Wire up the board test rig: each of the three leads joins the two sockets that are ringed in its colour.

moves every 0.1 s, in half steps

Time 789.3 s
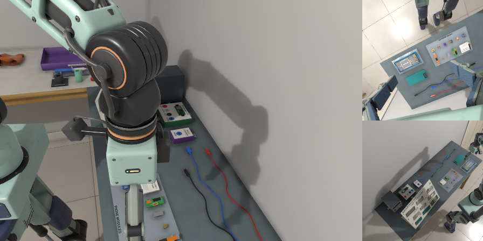C538 R486602313499600500486500599138e413500349

hold
B501503500
B503509500
B505517500
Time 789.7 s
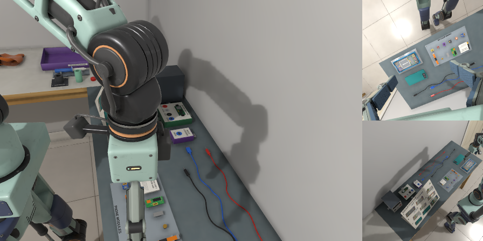C538 R487602315499600500486500599138e413500351

B507524500
B509529500
B509529500
B508526500
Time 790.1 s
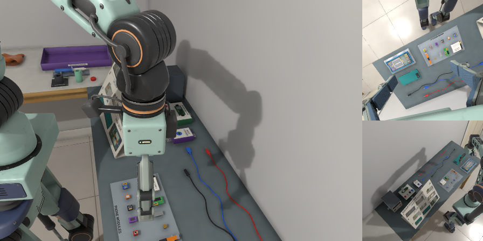C538 R489602328499600500486500599138e415500363

B506520500
B504513500
hold
hold
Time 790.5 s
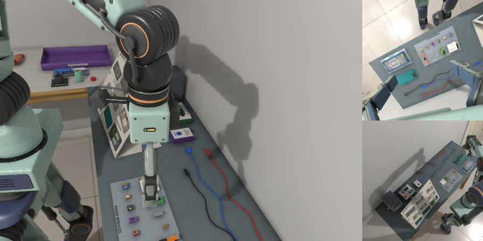C538 R489602333499600500486500599138e416500369

hold
hold
hold
hold
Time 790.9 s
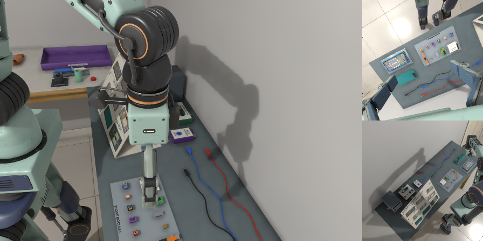C538 R489602332499600500486500599138e416500369

R502502504500506504460
R505508510499514510460
R514518523499520516460
R523530538499528520460
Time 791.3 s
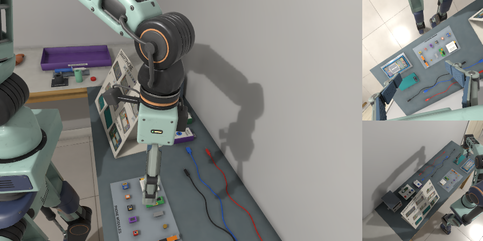C538 R491604336491600500498500600112e422501370

R533544562502536524460
R542554577502542528460
R549560587504544530460
R551564592508544527460
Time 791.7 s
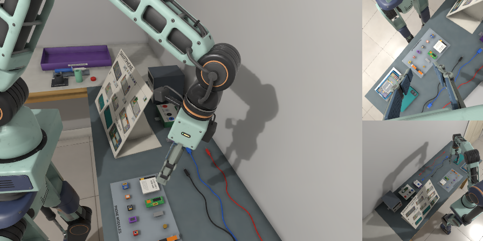C538 R501616353471595508529501596054e443510373

R551564596512544525468
R551564596514544523500
R553562594516542523500
R553562596518542521500
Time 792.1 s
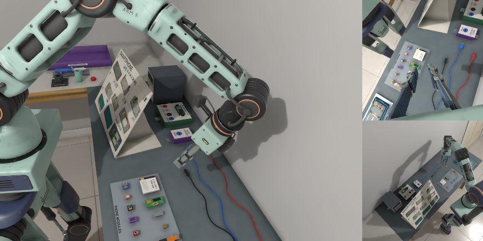C538 R512630374459587529558501581029e463527376

R553562596518542521500
R553560596521542518500
R555560598523542516500
R555560596525542516500
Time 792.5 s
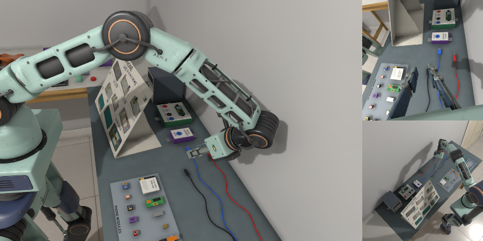C538 R524643395459574553580501560029e477546374

R555560596529542514500
R555562596531542514500
R553562590531540512500
R550562585531536510500
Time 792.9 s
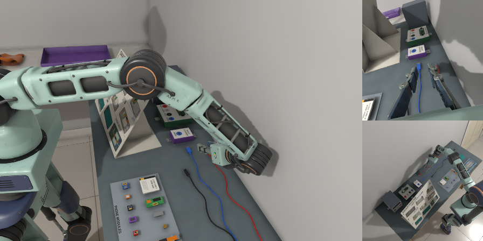C538 R535657416470555578594501535029e484565371

R541552563527528506500
R529542544520522503500
R516526523512512499500
R509516507
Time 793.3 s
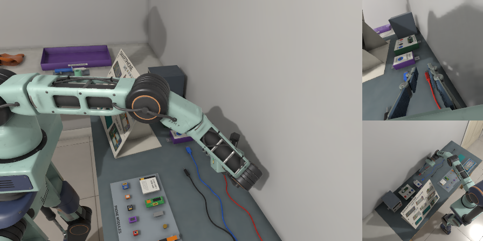C538 R540665425478544587597501524029e487579369

hold
hold
hold
hold
hold
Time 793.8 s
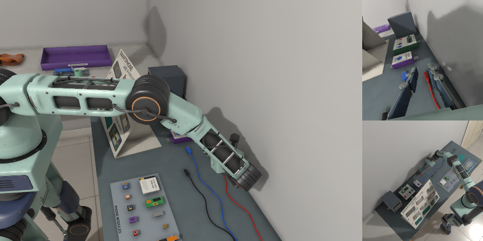C538 R540666425479544587597500523029e487580369

hold
R500500498
hold
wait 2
R502514504500500500495
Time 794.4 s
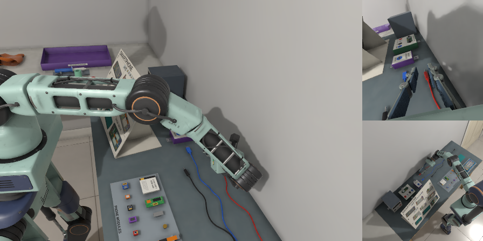C538 R540666424479544587597500523029e487579368

R503528508
R503536508
R502534506
R500528504
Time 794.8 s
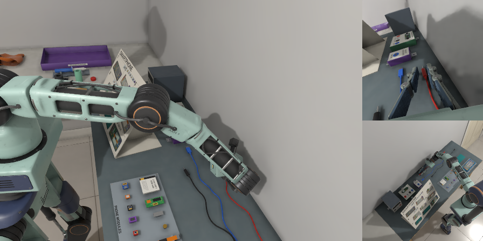C538 R541672426479544587597500524024e487587369

R500518502
R502508500
hold
hold
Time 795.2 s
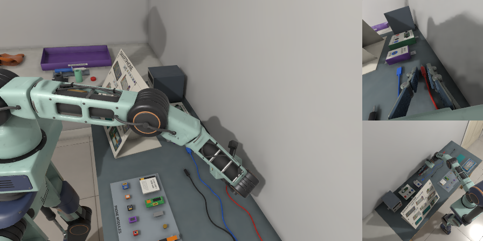C538 R541674426479543588597500524025e487589369

R502506500498500500475
hold
R502506500
R502506500500502498500
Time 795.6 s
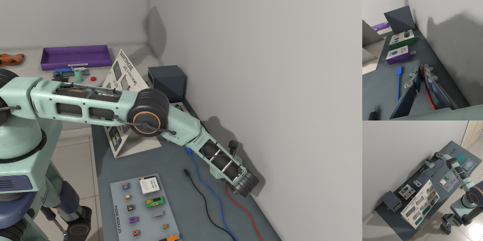C538 R541674426478544587597501524011e487589369

hold
hold
hold
hold
R502498500e503496508
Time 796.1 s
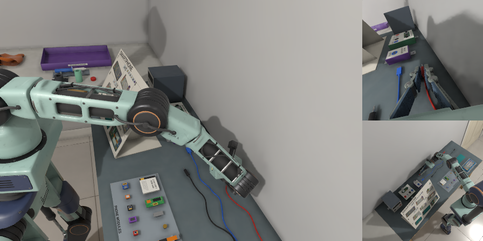C538 R541674426479543588597500523010e487589369

R500488500
R496468504496500498500
R491452513490498497500
R476446532473494494500
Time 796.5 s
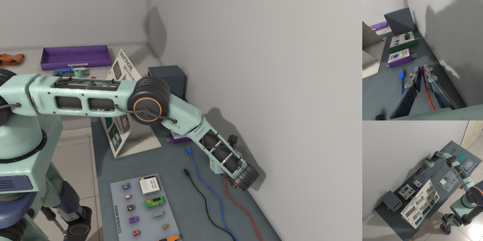C538 R540668427480547586597499523010e487579372

R464446549459490491500
R452454562453482485500
R447466568451474484500
R443474574453468481500
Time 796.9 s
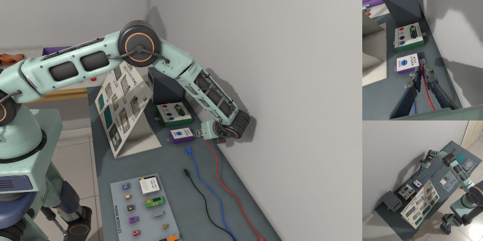C538 R530659440477574563594499535010e478552392

R442480579454466479500
R440484581458466477500
R440486583462464477500
R440488583466462474500e417478600
